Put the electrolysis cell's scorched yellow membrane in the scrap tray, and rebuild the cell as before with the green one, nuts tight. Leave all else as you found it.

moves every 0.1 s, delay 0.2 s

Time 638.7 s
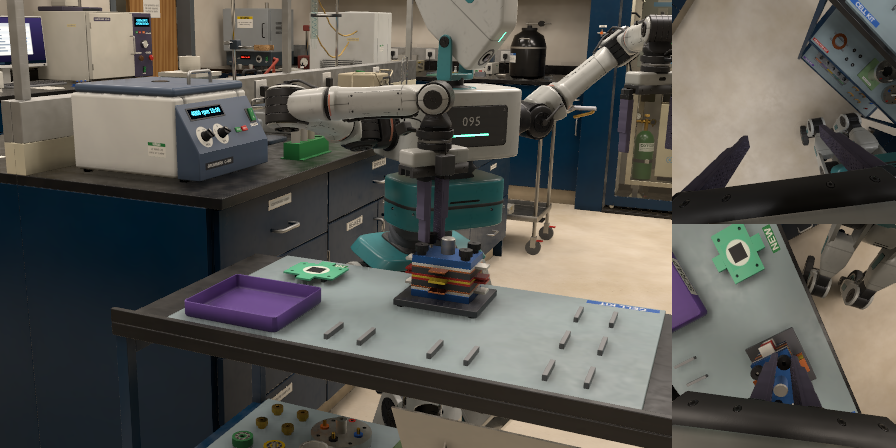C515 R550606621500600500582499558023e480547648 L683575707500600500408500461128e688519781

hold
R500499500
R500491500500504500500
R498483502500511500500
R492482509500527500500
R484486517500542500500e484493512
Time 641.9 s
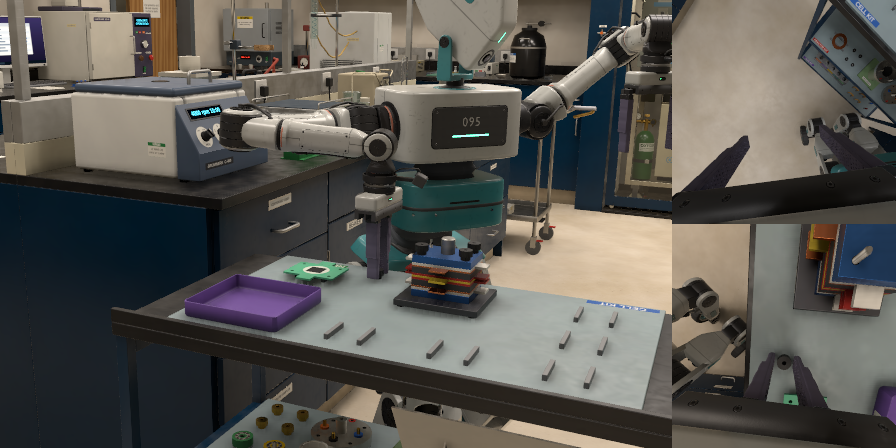C515 R526631647500600500452500412033e455560669 L683575707500600500408500461128e688519781

R510458488500548500500e511479489
R515458481500553500500e517475484
R521463474501555500500
R526470469501555500500
R529478464500555500500
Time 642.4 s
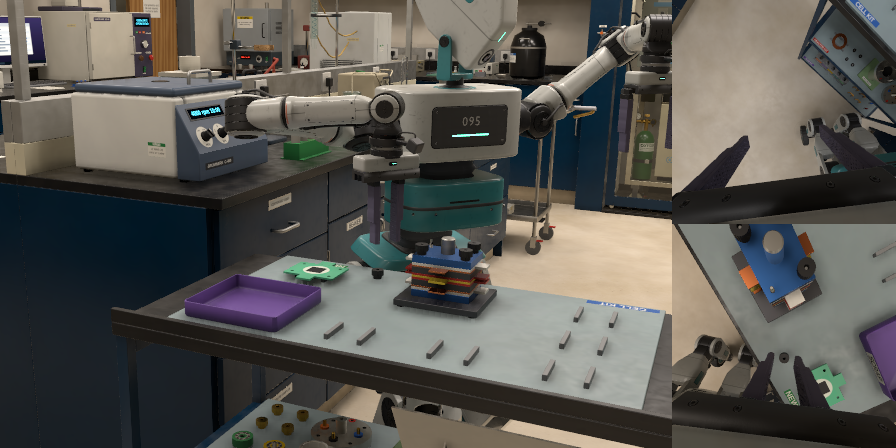C515 R530611641500600500407500463036e459551665 L683575707500600500408500461128e688519781

R531484462500555500500e536477479
R531488461500555500500e538478481
R531491460499555500500e539482483
R532496460499555500500e542485484
R532499461499554500500
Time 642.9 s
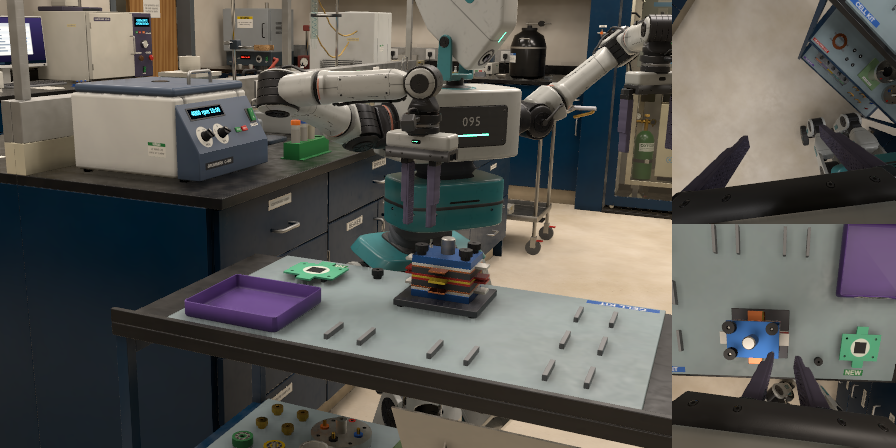C515 R546599622500600501421499562036e478539652 L683575707500600500408500461128e688519781

R529503464499550500500
R523508470499542500500
R513509482499527500500
R504509493499513500500
R500506498499505499500
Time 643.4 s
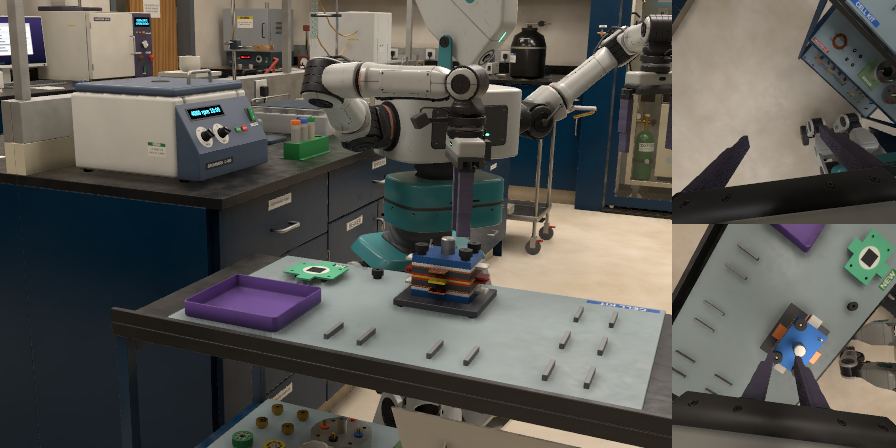C515 R562599602500600501504499600036e500534645 L683575707500600500408500461128e688519781

hold
R500501500500500500500
hold
hold
hold
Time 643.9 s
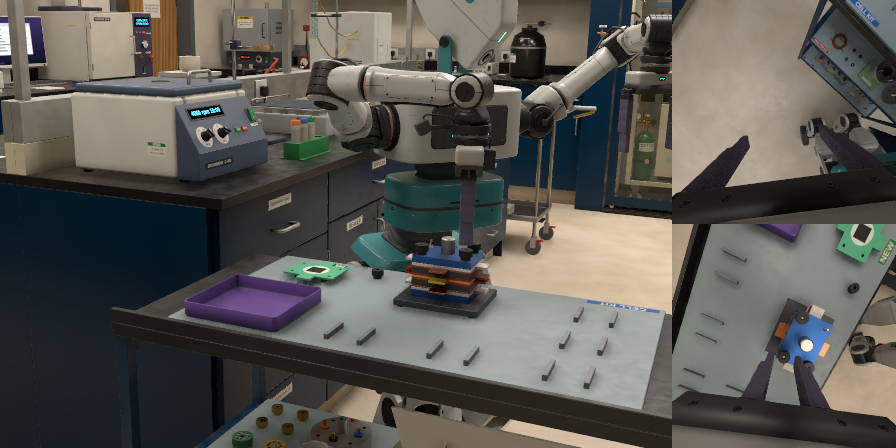C515 R563601600500600500517500599036e502535644 L683575707500600500408500461128e688519781

R500509500
R500517500500499500500
R500518500 L500500500
R500513500
R500507500
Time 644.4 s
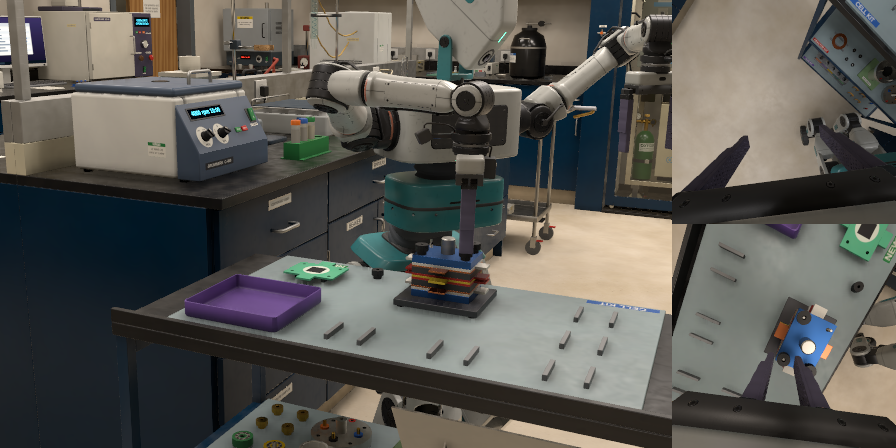C515 R563606600500600500516500599036e501536643 L683575707500600500408500461128e688519781

hold
hold
R500500500500500500478
hold
hold
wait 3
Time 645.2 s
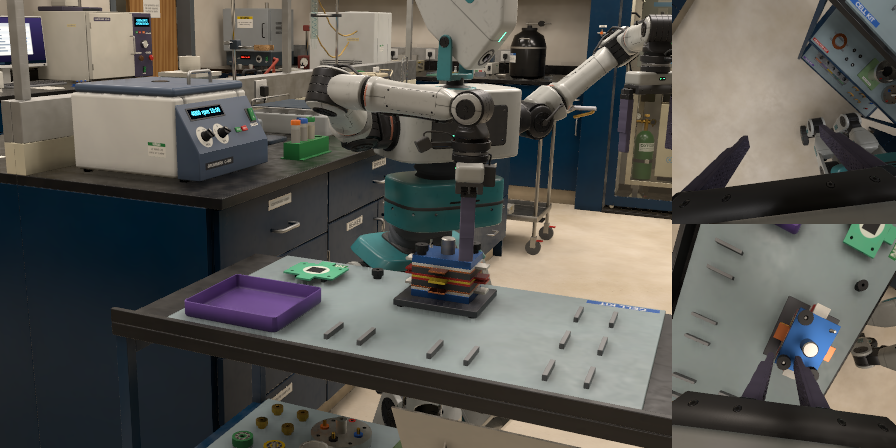C515 R563609600500600500516500599033e501538643 L683575707500600500408500461128e688519781

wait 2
R500500500500475500500
R500500500500451500500
R500500500500442500500
R500500500500441500500
R500500500500441500500e499504499
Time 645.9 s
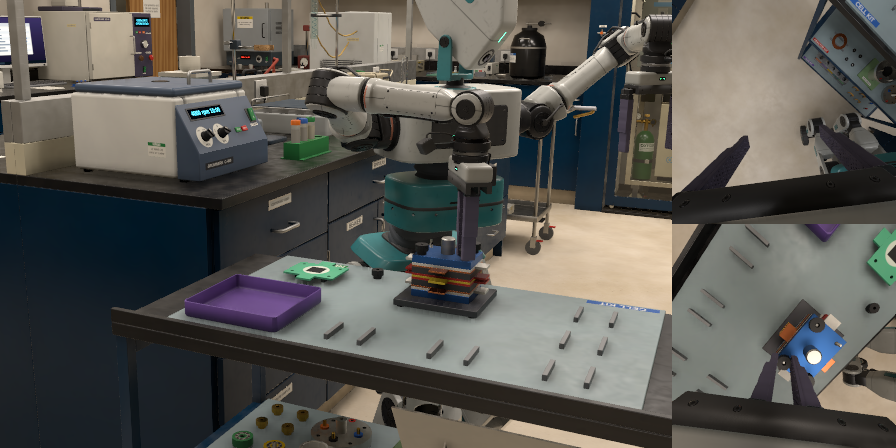C515 R563609600500600500480500598023e501539643 L683575707500600500408500461128e688519781

R500500500500440500500
R500500500500440500500
R500500500500441500500
R500500500500441500500e499502500
R500500500500441500500
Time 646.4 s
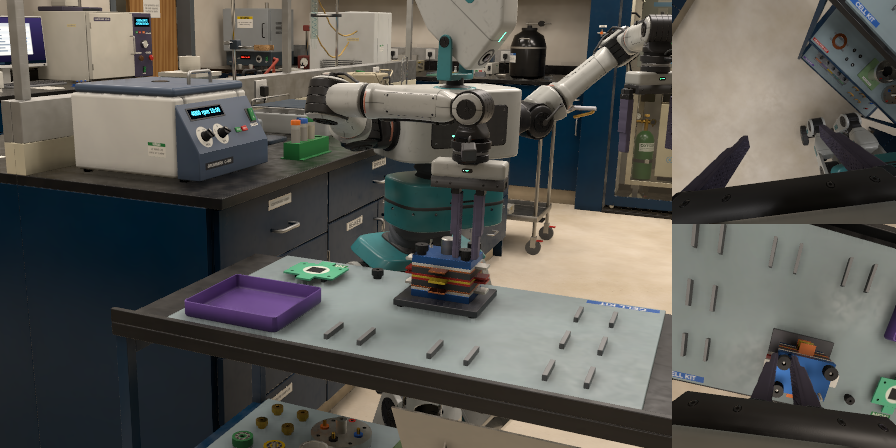C515 R563609600500600500403500524022e500542642 L683575707500600500408500461128e688519781

R500500500500441500500
R500500500500440500500
R500500500500440500500
R500500500500441500500
R500500500500441500500e499502500
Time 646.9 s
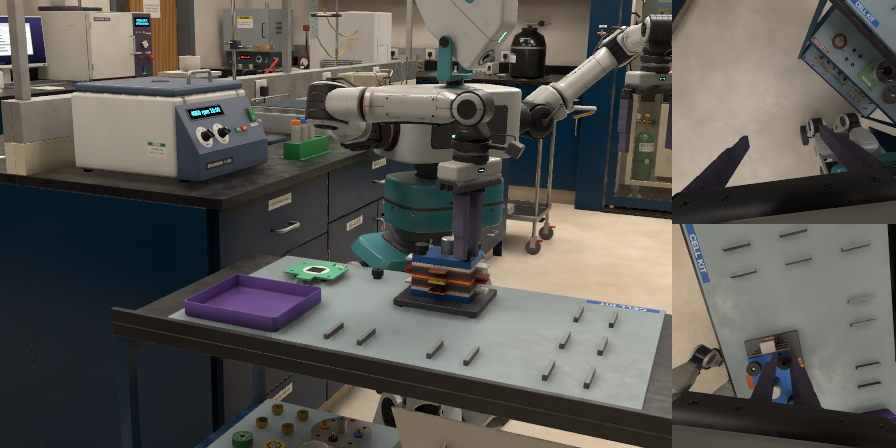C515 R563609600500600500436500423022e500545641 L683575707500600500408500461128e688519781

R500500500500441500500
R500500500500441500500
R500500500500440500500
R500500500500440500500
R500500500500441500500e499501500
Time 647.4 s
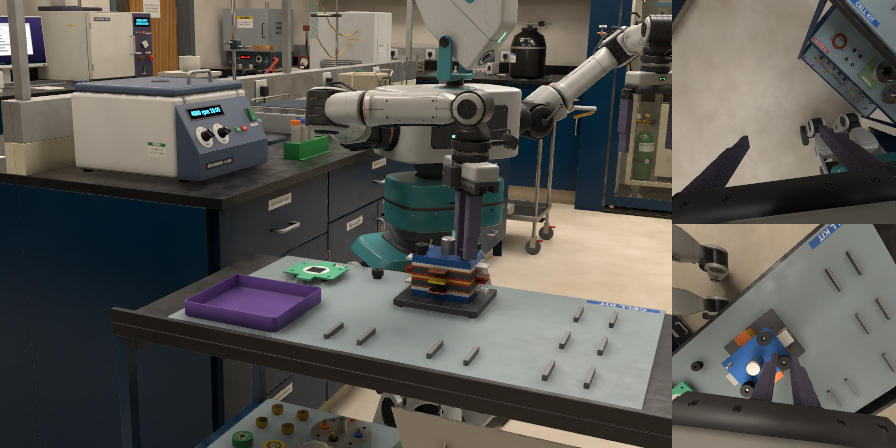C515 R563609600500600500541500409022e500547640 L683575707500600500408500461128e688519781

R500500500500441500500
R500500500500440500500
R500500500500440500500
R500500500500445500511
R500500500500466500500
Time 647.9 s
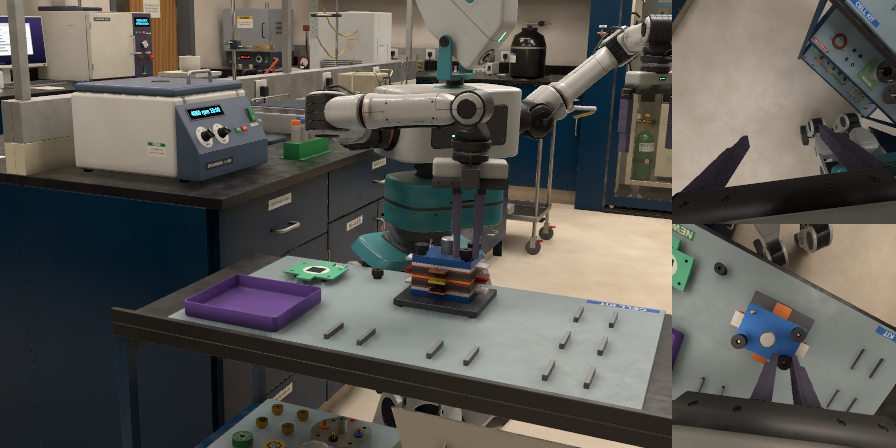C515 R563609600500600500600500498022e500549640 L683575707500600500408500461128e688519781

R500500500500488500500
hold
R500500500500504500500
R500500500500525500500
R500500500500547500500e501493501
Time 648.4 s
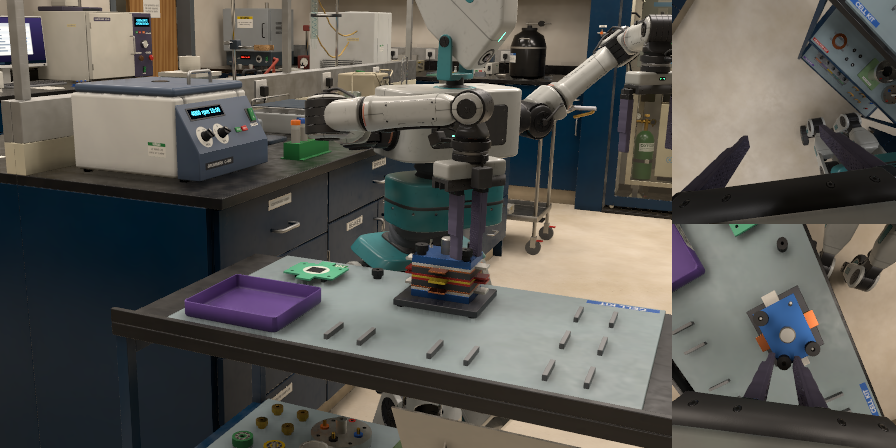C515 R563608600500600500587500549033e500550640 L683575707500600500408500461128e688519781

R500500501500557500500
R500499500500559500500
R500500500500560500500
R500500500500560500500
R500500500500559499500
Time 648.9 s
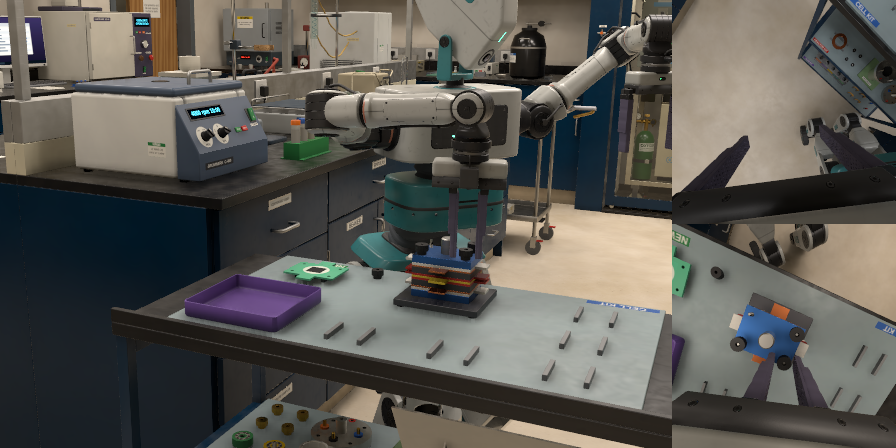C515 R563608600500600500595500470033e500548640 L683575707500600500408500461128e688519781

R500500500500559499500e499495501
R500500500500559500500
R501500500500559500500
R500500500500560500500
R500500500500560500500
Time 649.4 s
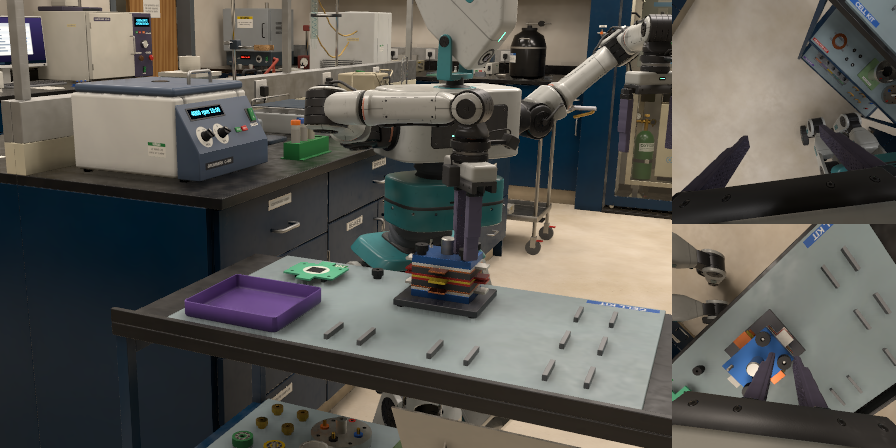C515 R563608600500600500525500403033e500546641 L683575707500600500408500461128e688519781

R500500500500559500500e501493502
R500500500500559500500
R500499500500559500500
R500500500500559500500
R500500500500559500500
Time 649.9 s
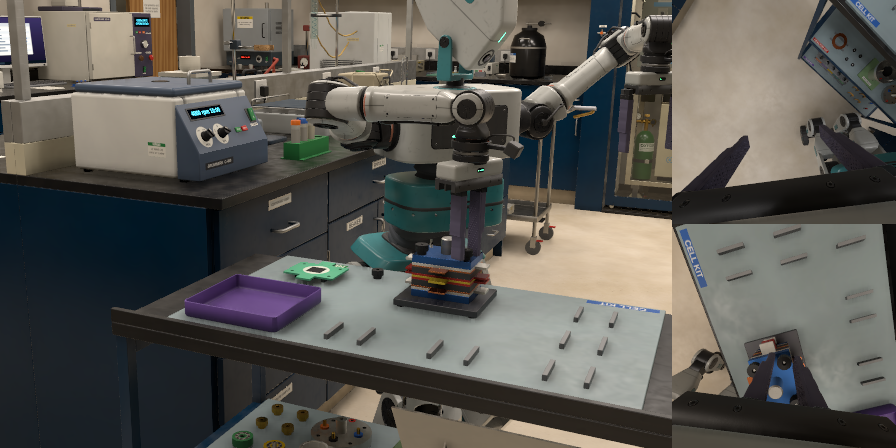C515 R563608600500600500417500444033e500544641 L683575707500600500408500461128e688519781

R500500500500559500500e500493502
R500500500500560500500
R500500500500560500500
R500500500500559500500
R500500500500559500500
